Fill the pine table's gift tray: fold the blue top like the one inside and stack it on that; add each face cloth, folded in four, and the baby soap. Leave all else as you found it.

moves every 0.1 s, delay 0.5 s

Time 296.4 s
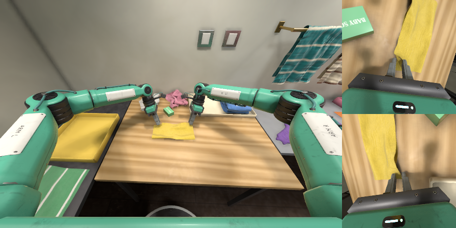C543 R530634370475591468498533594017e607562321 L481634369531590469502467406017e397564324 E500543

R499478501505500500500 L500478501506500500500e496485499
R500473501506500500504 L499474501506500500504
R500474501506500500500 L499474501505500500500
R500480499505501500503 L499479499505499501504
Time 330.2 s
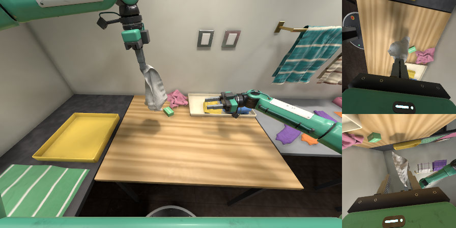C543 R545591366401514505495501400048e647576281 L472546365508600501504499600002e397502305 E500543

hold
hold
hold
R498499499 L498499498
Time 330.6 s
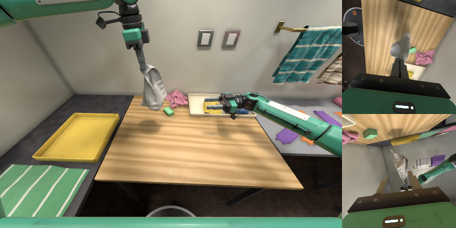C543 R545591365400508504496499400051e646579282 L473546364509600500499500600002e397501304 E500543

hold
L498499499
L499499499500499500500
hold
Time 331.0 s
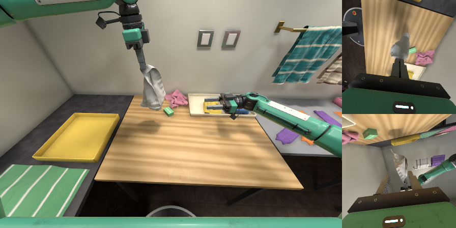C543 R545591365400508504496499400051e646578282 L473546364509600500499500600002e397501304 E500543

hold
hold
hold
hold
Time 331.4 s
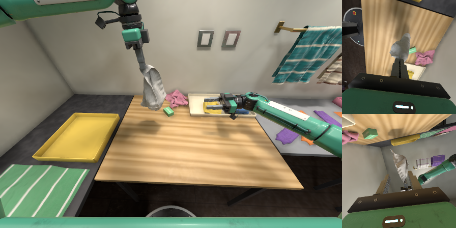C543 R545591365400509504496499400051e646579282 L472546364509600500499500600002e397501304 E500543

hold
hold
hold
hold
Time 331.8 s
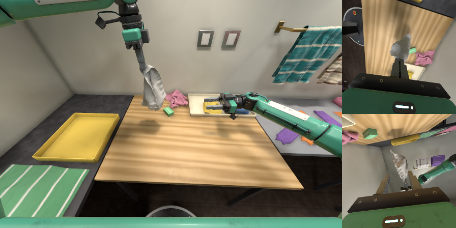C543 R545591365400509504496499400051e646579282 L473546364509600500498500600002e397501304 E500543

hold
hold
hold
hold
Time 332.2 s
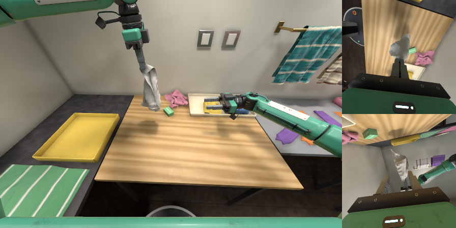C543 R545591365400509504496499400051e646579282 L473546364509600500498500600002e397501304 E500543

hold
hold
hold
hold
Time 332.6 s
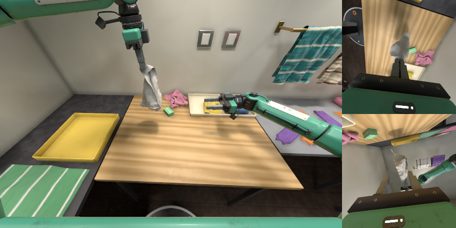C543 R545591365400509504496499400051e646579282 L473546364509600500498500600002e397501304 E500543

hold
hold
hold
hold
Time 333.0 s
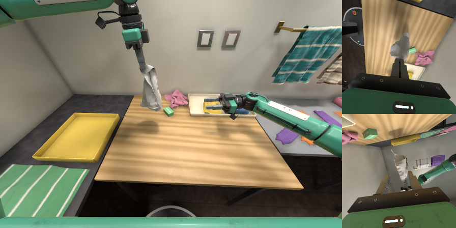C543 R545591365400509504496499400051e646579282 L473546364509600500498500600002e397501304 E500543

hold
hold
R496498498500499500497 L499500499500507500500
R493498498 L499500500500513500500
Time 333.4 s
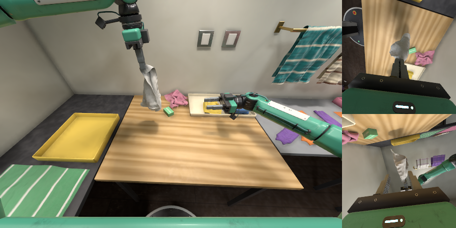C543 R545591365400509504496499400051e646579282 L473546364509600500498500600002e397501304 E500543

R490498499 L499499501500515500500
R489498498500499500500 L499499502500515500500
R487497497 L500499502500515500500
R486497497501499500500 L500499502500515500500
R484497498 L500499502501515500500
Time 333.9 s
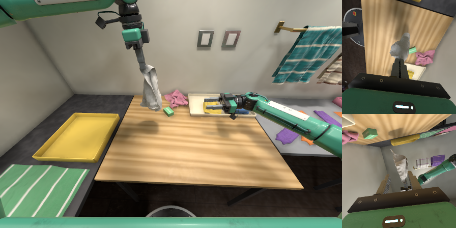C543 R544591365400508504496499400048e646579282 L473546364508600499503500600002e397501305 E500543

R483497498500498500497 L500499502501515500500e505504505
R482497497 L500500503500516500500
R482497497500499499500 L500500503500516500500
R481497497 L501499503500515500500
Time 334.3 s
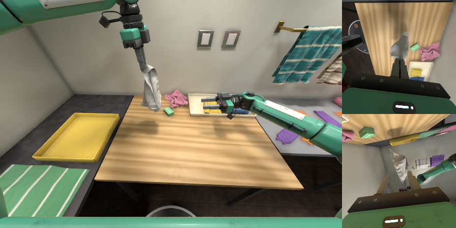C543 R541590365400508502498499400048e645579284 L473546365508600497522501597002e398504307 E500543

R481496497500499500500 L501499503500515500500
R481496497 L500500503500515500500
R481497497500499500500 L500499504500515500500e507503505
R481497497500499500500 L500499503500515500500e507502505
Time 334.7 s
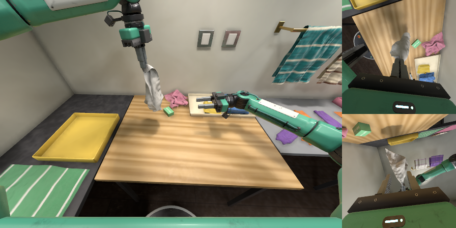C543 R534589364400508500500500400045e642580288 L473546367507600496544500590002e399506309 E500543

R482497497500498500497 L501499503501515500500
R483497497 L501499503501515500500
R483497497 L500499503500515500500
R485497497500499500500 L500499502500515500500
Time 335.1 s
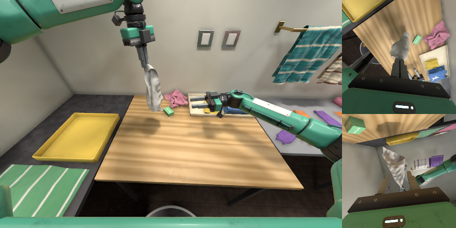C543 R525588363400509499501499400045e639580292 L474546369506600494566501575002e402508312 E500543

R486497497 L500499501500515500500
R488498498501499500500 L500500501500516500500
R490498498501499500497 L500500501500516500500e507503504
R492498499500499500500 L500499501500515500500
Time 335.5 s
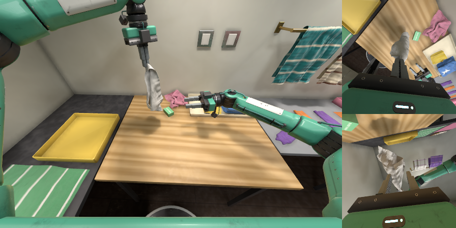C543 R517587363400509497503499400042e636580296 L474546371505600493582500558002e404509313 E500543

R494498498 L500498500500514500500
R496499498500499500500 L499499499500509500500
R498499499 L499499499
hold
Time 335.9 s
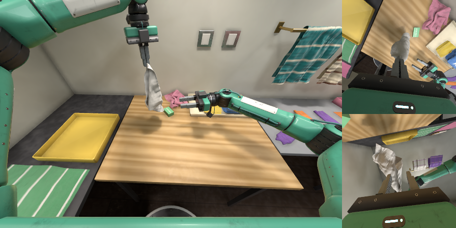C543 R511587362400509495505500400042e633580299 L475546372503600491593500537002e406511315 E500543

hold
hold
hold
hold
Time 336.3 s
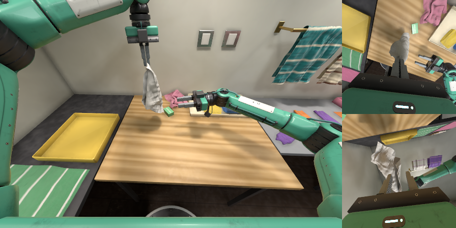C543 R508586362401508494506500400039e631580301 L475546373501600491598500518002e407512316 E500543

hold
hold
hold
hold
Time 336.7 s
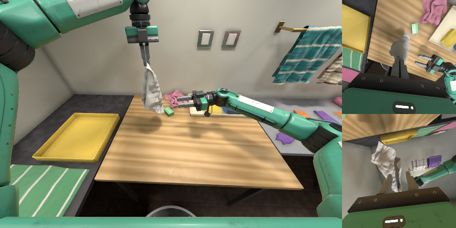C543 R508586362401508493507500400039e631580301 L475546373501600491598500518002e407512316 E500543

hold
hold
hold
hold
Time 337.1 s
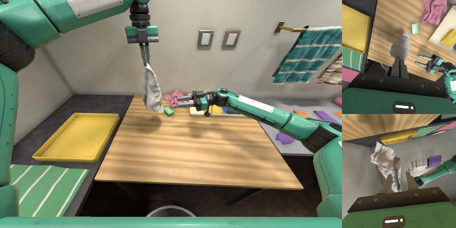C543 R508586362401508493507500400039e631580301 L475546373501600491598500519002e407512316 E500543

hold
hold
hold
R496499498502497500500
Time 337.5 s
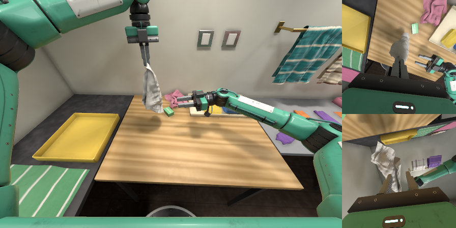C543 R508586362401508493507500400039e631580301 L475546373501600491598500519002e407512316 E500543

R491498498504494501500
R487498498505493502500
R484499498506494502500
R482498497506494502500
R481497497505493502497
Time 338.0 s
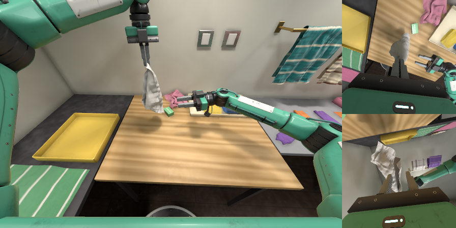C543 R508586362401508493507500400039e631580301 L475546373501600491598500519002e407512316 E500543

R481497497505493502500
R481498497505493502500
R482498496505493502500
R484498496505494502500
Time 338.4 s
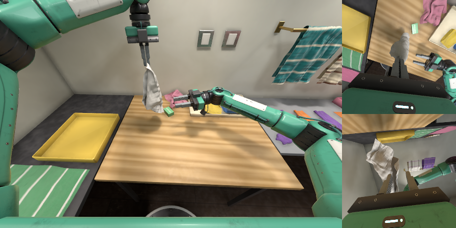C543 R503586361401507485516507401039e626582305 L475546373501600491598500519002e407512316 E500543

R486499496
R487500496501499500500
R488499496
R488499496
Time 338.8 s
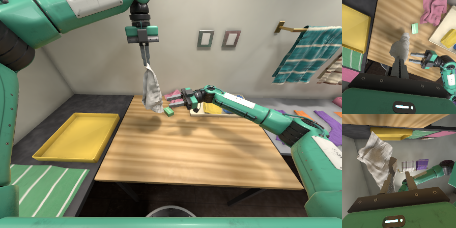C543 R495585361403505475526515405036e617584311 L475546373501600491598500519002e407512316 E500543

R489500495
R489500495
R490500495
R492500495
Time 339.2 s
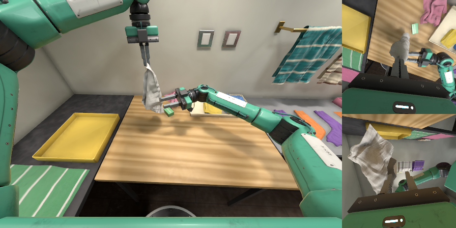C543 R489585359405505470531520407036e612585314 L475546373501600491598500519002e407512316 E500543

R494500497
R495499498
R497499498
hold
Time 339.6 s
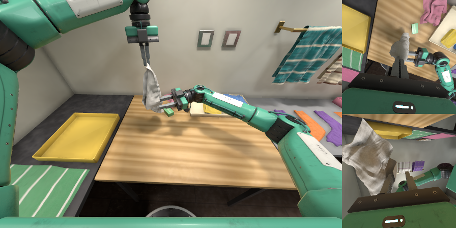C543 R484585358405505470531520407036e609586316 L475546373501600491598500519002e407512316 E500543

hold
hold
hold
hold
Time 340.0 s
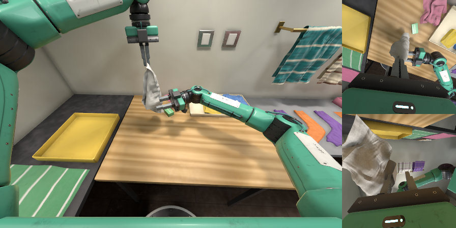C543 R481586357405505470531520407036e608586316 L475546373501600491598500519002e407512316 E500543

R501499499
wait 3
R500499500500500500491
R500499501500500500482
R499498502
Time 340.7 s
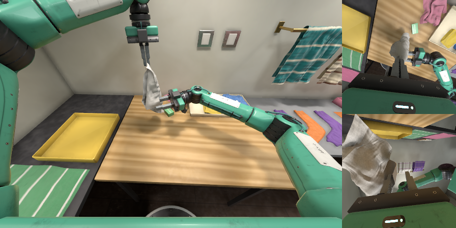C543 R481586357405505470531520407036e608586316 L475546373501600491598500519002e408512316 E500543

R498498503501500500491
R498498503
R498498503500500500492
R499498502
R499499501
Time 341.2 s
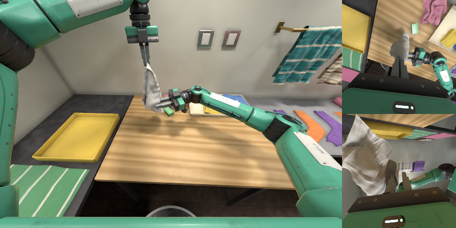C543 R481586357405505470531520407018e607586316 L475546373501600491598500519002e407512316 E500543

hold
hold
hold
hold
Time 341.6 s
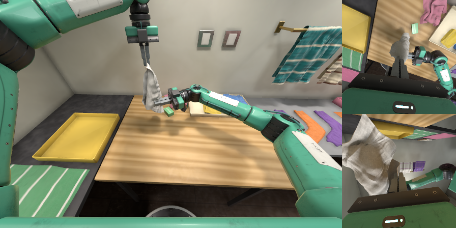C543 R480585359405505469531520407002e606586317 L475546373501600491598500519002e407512316 E500543

R505500499500501497500 L500501498500497500500
R510502499500502495500 L501503498501494500500
R513502499501502493500 L501505498501493500500
R514502498501502492500 L501505498500492500500
R515502499500503491500 L501506498500491500500
R516502499500503490500 L501506498501490501500
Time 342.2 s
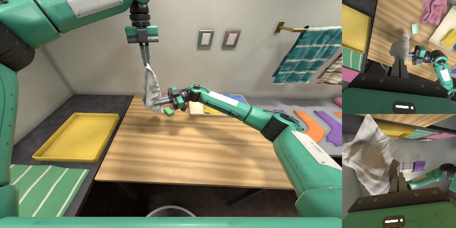C543 R480585359405505470531520407002e606585318 L475546373501600491598500519002e407512316 E500543

R518502500501503489500 L501507497501489501500e500499499
R519501500501503488500 L501507497500489500500e500499499
R519500500500503488500 L501507498500488500500
R518499500500503488500 L501508498501487501500
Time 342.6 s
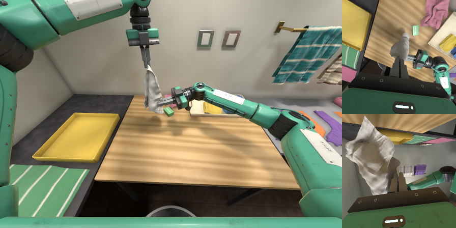C543 R485586359405513472530518406002e611580316 L475548373502600492596500527002e406512316 E500543

R519499501501504487500 L501509498501487501500
R519498501501504487500 L501508497500487500500
R519497501500504486500 L501508497500487500500
R519497502500504486500 L501509497501486501500
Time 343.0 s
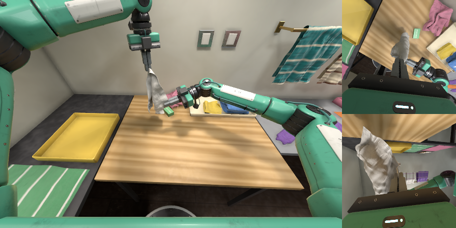C543 R492587359407528477528514405002e618570314 L476551372502600493591501542002e405512315 E500543

R519495503501504486500 L501509498501486501500
R518494503501504486500e499469497 L501509498501486500500
R517493503500504486500e497471498 L501509497501486500500
R516492503500504486500 L501509497501486501500
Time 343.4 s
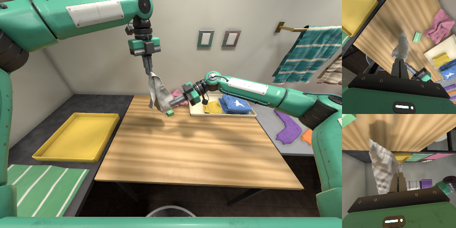C543 R501587360413547483525509404002e622559311 L476555372503600494579502561002e404512315 E500543

R515492503500504486500 L501509498500486501500e503498500
R514491504501504486500 L501509498500486500500
R513491504501503486500 L501508497501486501500
R511490504501503486500 L501509497501486501500
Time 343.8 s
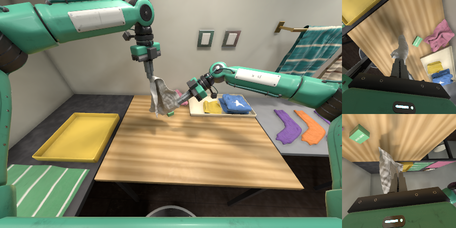C543 R510586362424564488520505402002e624546309 L477560371502600495565502576002e403512315 E500543

R510489504500504487500 L501508498501487500500
R509489505500504488500 L501508498500488500500
R507489504501503488500 L501508498500488501500
R507490504501503488500 L501508498501488501500
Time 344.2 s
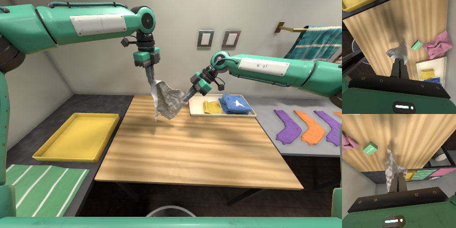C543 R517583364439579492515502401002e622535308 L478564370502600497547502588002e403511314 E500543

R506490504501504489500 L500507498501489500500
R504490504500503490500 L500506498501490500500
R503490503500503491500 L501506498500491500500e504498500
R503491503500503491500 L501505498500491500500e505497500
